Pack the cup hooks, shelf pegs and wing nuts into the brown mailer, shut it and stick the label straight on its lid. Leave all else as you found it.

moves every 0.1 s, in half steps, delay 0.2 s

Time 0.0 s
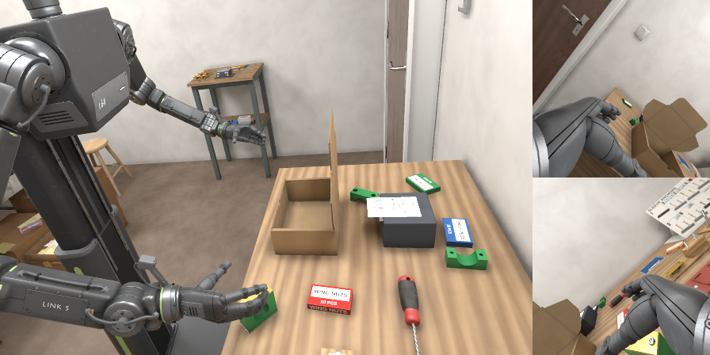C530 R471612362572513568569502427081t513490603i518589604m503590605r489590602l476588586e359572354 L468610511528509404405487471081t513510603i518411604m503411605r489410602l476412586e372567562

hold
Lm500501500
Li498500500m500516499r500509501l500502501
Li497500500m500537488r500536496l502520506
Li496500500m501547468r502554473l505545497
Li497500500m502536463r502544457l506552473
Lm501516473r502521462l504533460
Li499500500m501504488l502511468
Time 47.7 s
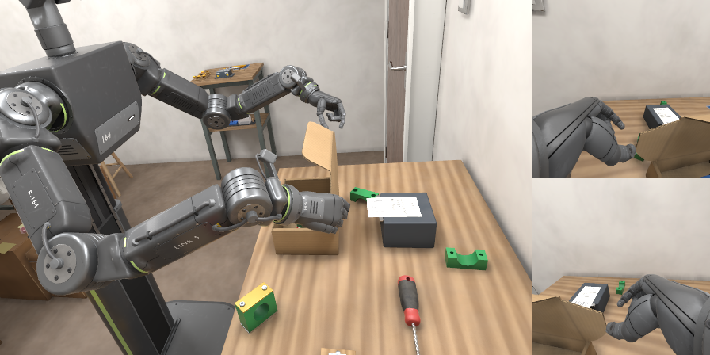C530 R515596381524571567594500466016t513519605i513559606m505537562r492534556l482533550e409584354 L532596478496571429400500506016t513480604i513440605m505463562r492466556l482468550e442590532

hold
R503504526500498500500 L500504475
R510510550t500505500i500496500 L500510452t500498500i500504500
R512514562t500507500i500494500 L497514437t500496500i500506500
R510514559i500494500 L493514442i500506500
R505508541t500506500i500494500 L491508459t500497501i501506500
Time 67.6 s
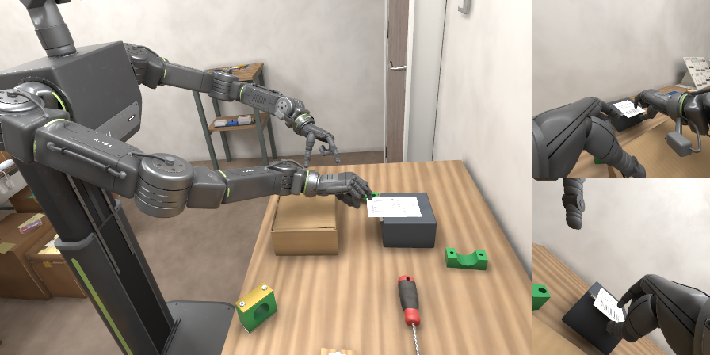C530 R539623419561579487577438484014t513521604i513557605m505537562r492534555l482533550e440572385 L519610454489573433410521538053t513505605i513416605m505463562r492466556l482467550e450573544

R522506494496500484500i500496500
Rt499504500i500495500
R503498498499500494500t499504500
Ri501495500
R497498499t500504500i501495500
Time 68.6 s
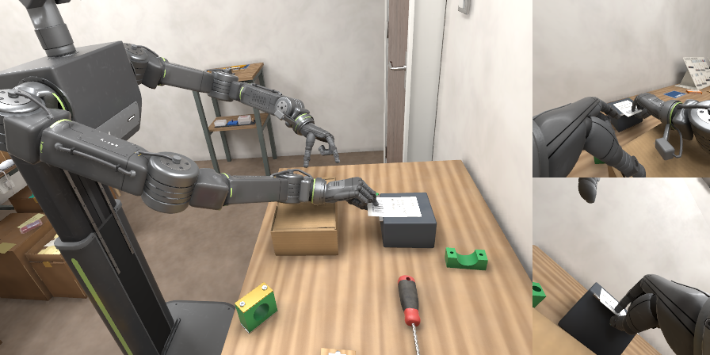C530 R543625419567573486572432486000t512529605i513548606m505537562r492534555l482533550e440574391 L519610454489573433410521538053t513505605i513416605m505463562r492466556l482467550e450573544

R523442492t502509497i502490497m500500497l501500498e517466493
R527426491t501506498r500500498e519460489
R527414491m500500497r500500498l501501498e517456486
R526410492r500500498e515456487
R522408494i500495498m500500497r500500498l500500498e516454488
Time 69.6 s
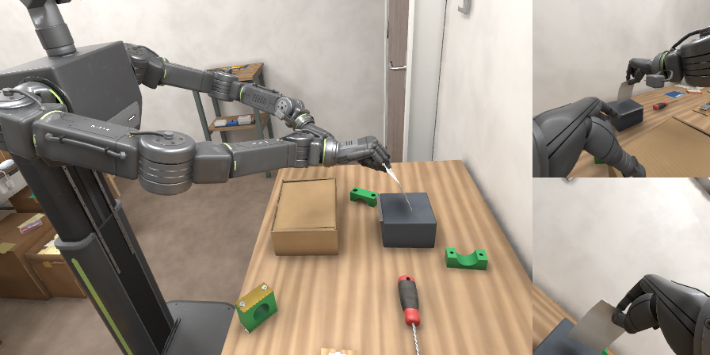C530 R549597418568573491572431492000t512534604i514543605m505537555r492534550l482534545e444559380 L520610454489573433410521538053t513505605i513416605m505463562r492466556l482467550e450573544

R405496524499426498500e448494401
R409502526501422497500e443510415
R417504524502422499500
R423506523501420502500
R427506518501422502500
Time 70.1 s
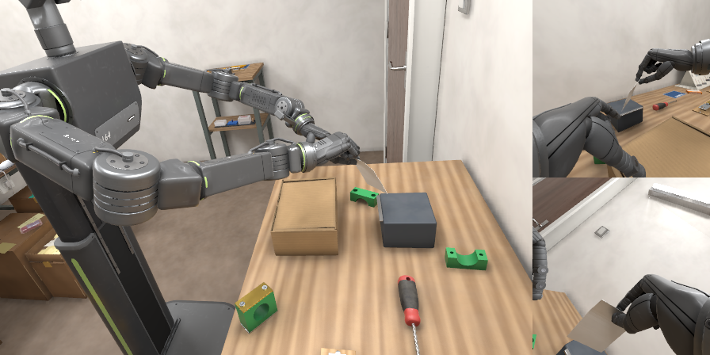C530 R532594425566571526565429529000t512534604i514543605m505537555r492535548l482534544e433559359 L519610453489573433410521538053t513505605i513416605m505463562r492466556l482467550e450573544

R431510512501422502500
R435510507501424502500
R436510509503424501500
R437508515504426500500
R438506517506430499500
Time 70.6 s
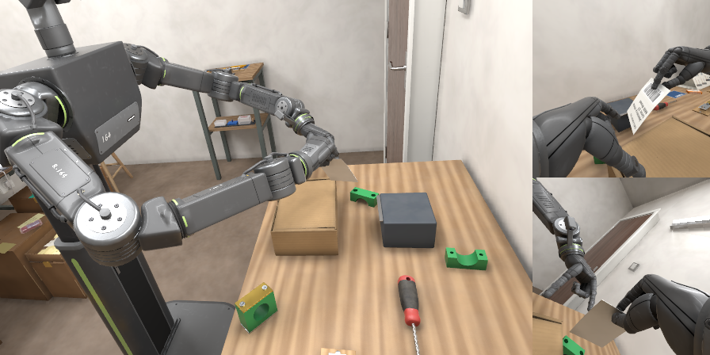C530 R517596429541572557541430559000t512534604i514543605m505537555r492535548l482534544e424576360 L519610453489573433410521538053t513505605i513416605m505463562r492466556l482467550e450573544

R443506516504440500500
R451504514504454500500
R465504511503470501500
hold
hold
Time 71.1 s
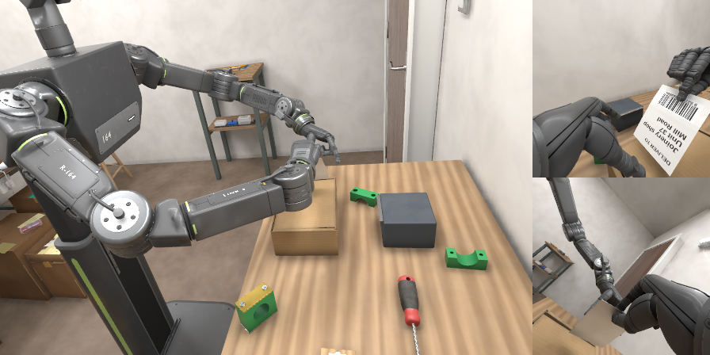C530 R506597433516569570515428568000t512534604i514543605m505537555r492535548l482534544e428577365 L519610453489573433410521538053t513505605i513416605m505463562r492466556l482467550e450573544

hold
hold
R493508499500504509500t502505498m500501499r500501500 L494500490
R489518497502508515500 L492504482
R488532495504510519500 L490508471
R489540493504510516500 L489510465
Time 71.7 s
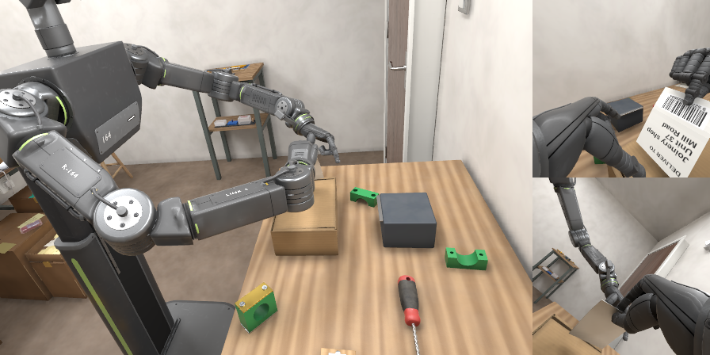C530 R505598433513570571516428568000t512533604i514543605m505537554r492535548l482534544e427577365 L519610453489573433410521538053t513505605i513416605m505463562r492466556l482467550e451573543

R490542483 L488512459
R490540471501502506500 L487516457
R489538465 L487520457
R491540464 L489522460e510510469
R492542470 L490522466
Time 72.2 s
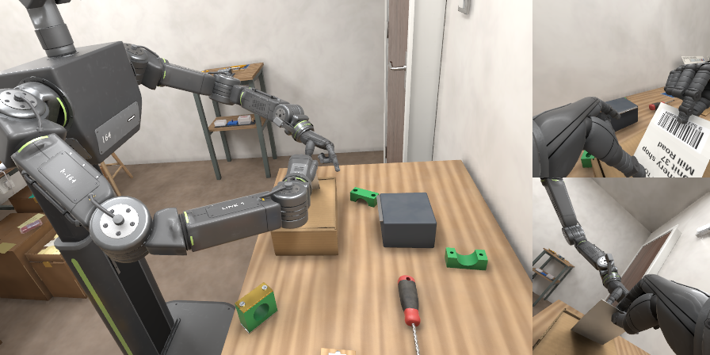C530 R503606430510569572525429565000t513533603i514542605m505538554r492536549l482535544e425580365 L517613445489573433410521538053t513505605i513416605m505463562r492466556l482467550e452575538

R492546474 L491520473
R494550481 L494518481
R495550487 L496516489
R496536493 L496520493
L496524498
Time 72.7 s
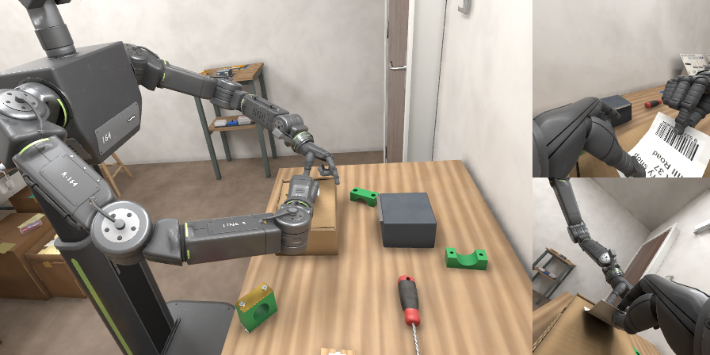C530 R502616424510569572525429565000t513533603i514542605m505538554r492536549l482535544e424583367 L516618439489573433410521538053t513505605i513416605m505463562r492466556l482467550e453577533

L497522499
L496518500
L495514498
L494510497t496500499
L495496496t494500499
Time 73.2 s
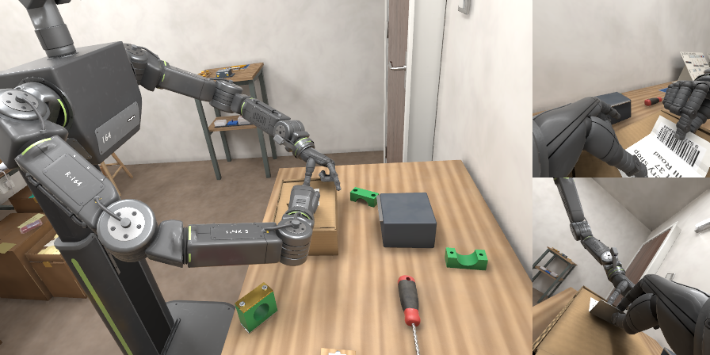C530 R502620423510569572525429565000t513533603i514542605m505538554r492536549l482535544e425583369 L516621439489573433410521538052t517505605i513416605m505463562r492466556l482467550e453578532

L494480490t492500499
L491476468t492499499
L488478447t495499500
L488492447t501500500
Rt501504499i500497499 L489508460
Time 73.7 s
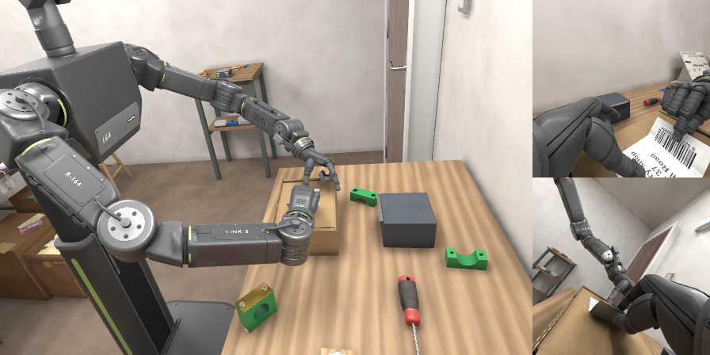C530 R502620423509569572526429565000t513533603i514542605m505538554r492536549l482535544e425583369 L516620435488573433410521538052t511505604i513416605m505463562r492466556l482467550e453579530

Rt500502500i500499500 L493518479
Rt500499500i500501500 L495522491
Ri500501500 L497516499
Rt501498500i500502500 L496512500
Rt501497500i500503500
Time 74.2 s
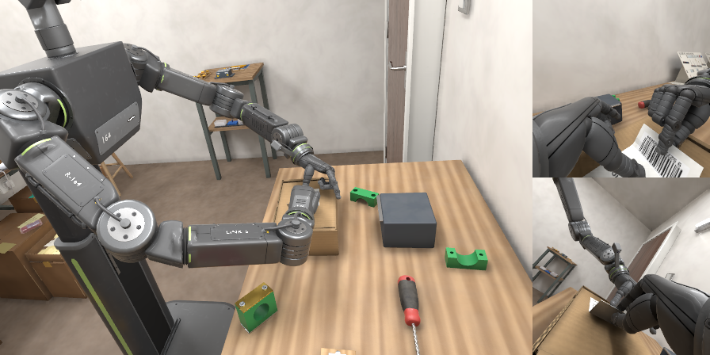C530 R502620423510569572525429565000t512532604i514543605m505538554r492536549l482535544e425583369 L515621429489573433410521538053t515505604i513416605m505463562r492466556l482467550e453581526

Rt501493500i499508500m500500501r500500501l500500501 Lt495501500
Rt501488500i499511500m500498503 Lt493501500
Rt501487500i499510500m500499503r500497503l501498503 Lt492501500
Rt501488500m500498504r500498503 Lt491500500
Rm500500505r500499502l500499503 Lt490500500
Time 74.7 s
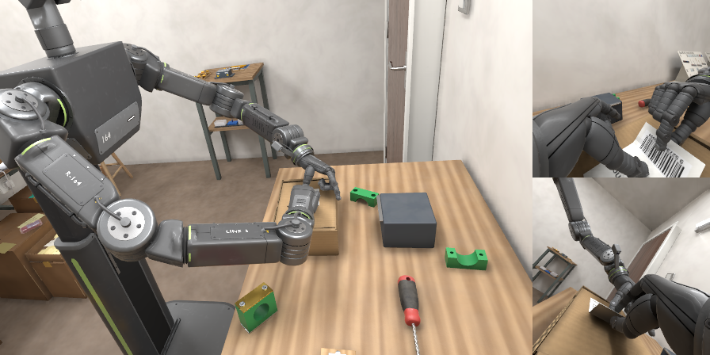C530 R502620423510569572525429565008t511524604i513552605m505536556r492536549l482534545e425583369 L515622429488573433410520538052t517505604i513416605m505463562r492466556l482467550e454580525

R496496493t503495501r500500502 Lt489500499
R495496482t503497501m500501503 L496508498t488501499
R493492472r500500502l500500502 Lt487501498
R492488461t503499501m500501501
R490480450t502500500m500500501r500500502 Lt485501498
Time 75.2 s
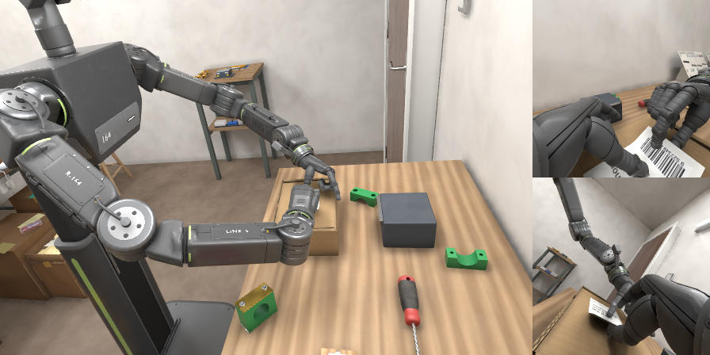C530 R502619422510569572525429565017t512517604i513556605m505536561r492534553l482533548e425583368 L515622429488573433410520538052t518505605i513416605m505463562r492466556l482467550e454581525

R489474449t499505500 L497508502t484500498
R486466443t499506500 L497500502t483500498
R483456438 L497486499
R481450435t499503500 L496472489t482500498
R479446434 L492464470t485499498
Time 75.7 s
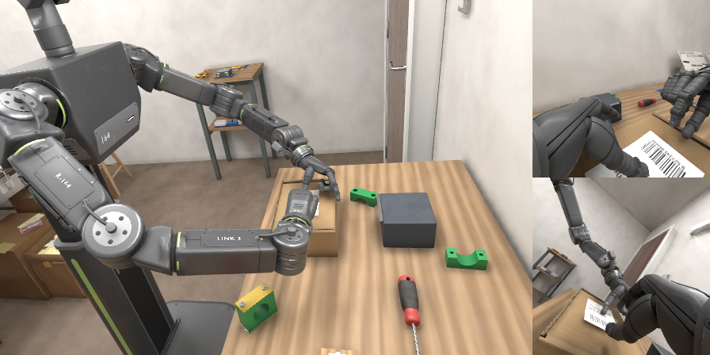C530 R500614411510569572526429565014t513520605i513556605m505536562r492534555l482533550e421580360 L514621428488573433410520538053t515505604i513416605m505463562r492466556l482467550e454581525

R477444435500500500500 L490470458t493499499
R476446438 L487488452t508500502
R475448440t500494500i500507500 L488508459t512500502
R476448445t500488500i500512500 L492522474t512500502
R480456456t500483500i499517500 L496528489
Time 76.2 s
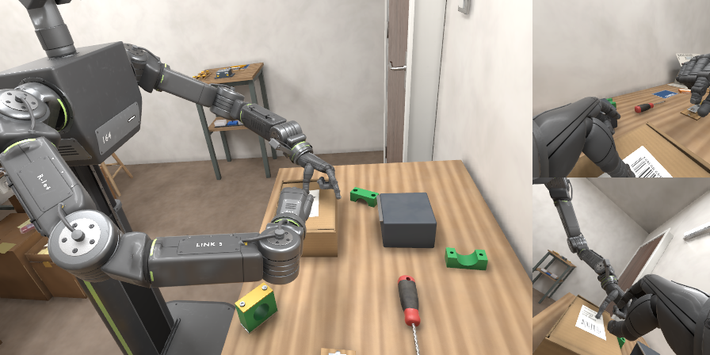C530 R496603397510569571526429565012t513522605i513557605m505536562r492534555l482533550e415575350 L513617421488573433410521538053t504506603i513416605m505463562r492466556l482467550e454582520

Rt500486500i500513500 L497528499e502498487
Ri500508500 L498522504
hold
R498498501 L497506502t496499499
L497494499t494500499
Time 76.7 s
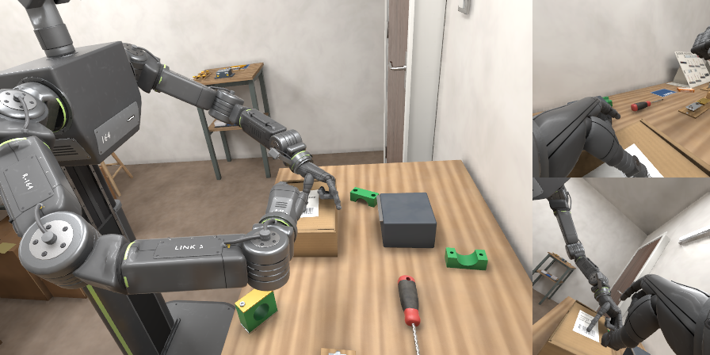C530 R493597390510569571526429565039t512504605i513575605m505536562r492534555l482533550e413572347 L513621419488573433410521538052t517505605i513416605m505463562r492466556l482467550e454582518

L497482499t493500499
L498472505t493500499
L499470507t496500500
L498478508t500501500
Lt502500501
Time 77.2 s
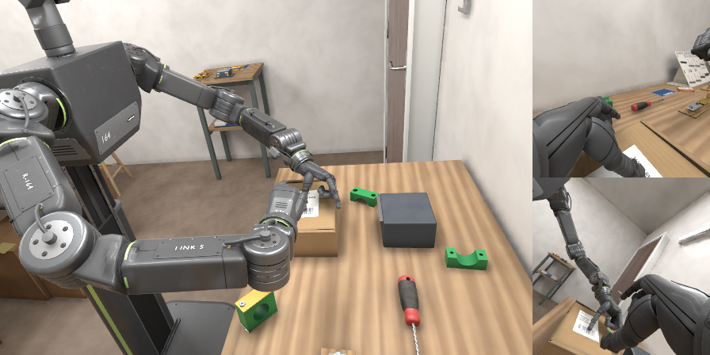C530 R493597390510569572526429565041t513503605i513575605m505536562r492534555l482533550e413572347 L513619419488573433410521538052t511505604i513416605m505463562r492466556l482467550e454582519

hold
hold
hold
hold
hold
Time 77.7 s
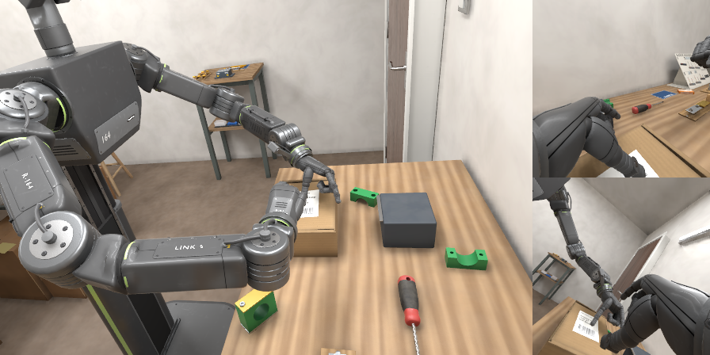C530 R493597390510569572526429565041t513503605i513575605m505536562r492534555l482533550e413572347 L513617420489573433410521538052t512505605i513416605m505463562r492466556l482467550e454582519

R498498504
R498498505 L495498503
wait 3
L502482520
L506464538500502500500
L510450566
L512448583
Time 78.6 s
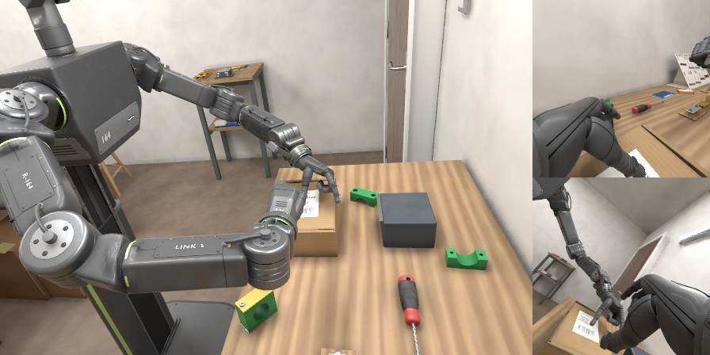C530 R493597390510569572526429565041t513503605i513575605m505536562r492534555l482533550e413572347 L513616422489573433410521538052t512505605i513416605m505463562r492466556l482467550e454581522

L513448596
L516452601
L515456604
L515460600
L513466587e488468555
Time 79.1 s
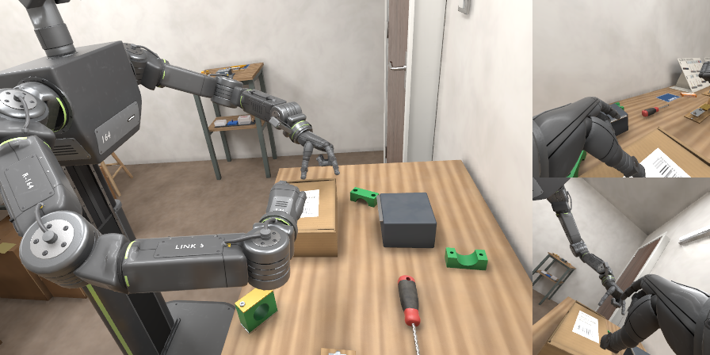C530 R493597391510569572526429565041t513503605i513575605m505536562r492534555l482533550e413572347 L517606440488573433410521539052t512505605i513416605m505463562r492466556l482467550e453573538

L510474570500502500500
L504484544
L500490521
hold
hold
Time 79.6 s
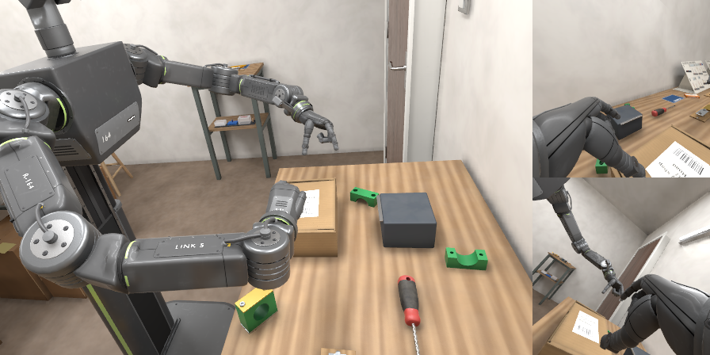C530 R493597391510569572526429565041t513503605i513575605m505536562r492534555l482533550e413572347 L519600455488573433410521539052t512505605i513416605m505463562r492466556l482467550e451568547

hold
hold
hold
hold
L499500498
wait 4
